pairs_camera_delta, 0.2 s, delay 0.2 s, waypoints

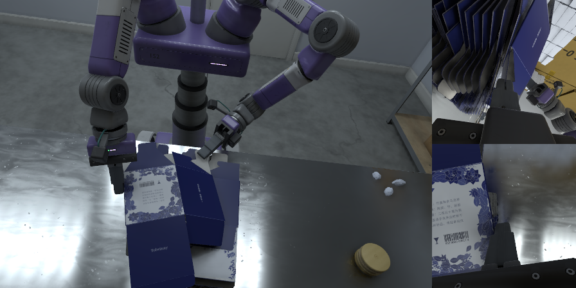R -223 98 675, -2 90 45, -96 10 -25, 0. L -35 28 819, -65 64 -40, 13 -42 -90, 0. Camera 736, 11 -67 -73

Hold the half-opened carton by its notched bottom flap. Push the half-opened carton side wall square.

R: position x=+45 y=-29 z=-17 rotation rx=-0.3 ry=+0.1 rz=+0.0 | L: position x=+1 y=+2 z=+2 rotation rx=+1.1 ry=-1.9 rz=+1.5 grip=-1
